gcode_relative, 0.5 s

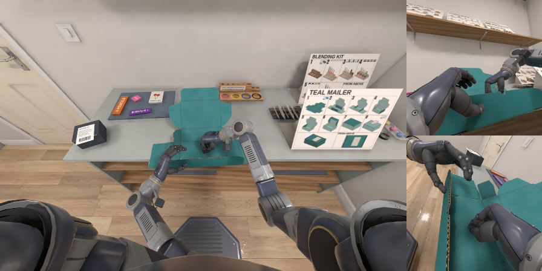R 467 -15 16, -13 17 -98, 43 90 10, 0, tips 16 46 122, 22 51 126, 5 44 121, -12 46 118, -27 53 110. L 399 84 74, 56 -74 -38, -64 -9 -77, 56, tips 15 -12 124, 21 -84 126, 4 -84 125, -12 -84 122, -27 -86 109. Base. Head 0 52. Camera 105 -1 608, 62 0 -79, 0 -100 0

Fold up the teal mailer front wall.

T1 G91 G1 X0.3 Y0.1 Z-0.2
T2 G91 G1 X-24.7 Y50.7 Z-11.7 A-6.6 B15.4 C-6.2 S51.7
T2 M100 (thumb) 2.7 -2.2 0.2
T2 M100 (index) 0.0 2.0 0.0
T2 M100 (middle) 0.0 1.4 0.1
T2 M100 (ring) 0.1 1.7 0.0
T2 M100 (little) 0.0 2.2 0.0
